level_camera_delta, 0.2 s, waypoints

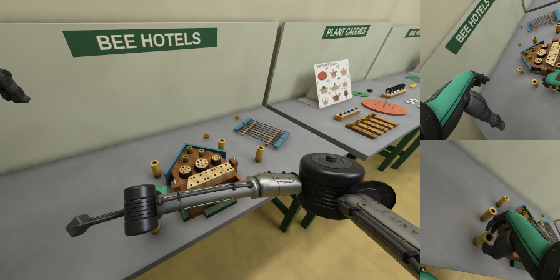R -159 444 247, -1 100 0, -33 0 95, 31, tips 15 25 124, 24 70 125, 6 72 125, -10 40 66, -21 39 59. L -362 124 246, 0 100 0, -7 0 -100, 96, tips 15 12 123, 21 -106 124, 4 -106 125, -13 -107 122, -28 -104 102. Base. Head -5 31. Camera 521, 1 59 81, 100 -1 0

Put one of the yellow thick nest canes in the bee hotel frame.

R500500500500500500495t500503500i500496500m500495500r500500501l500500501 L500500500 B500500500
